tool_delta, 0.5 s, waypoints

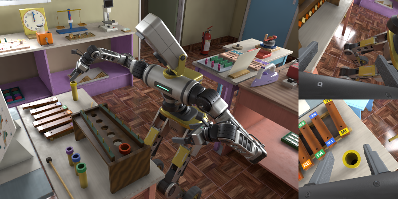R -446 673 1298, -66 74 -14, -21 0 98, 57. L 170 651 774, -61 52 60, 69 -3 73, 110. Base. Camera 1599, 2 53 85, 100 -4 0

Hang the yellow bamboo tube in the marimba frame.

R475502526500500500499 L500500500 B500500500
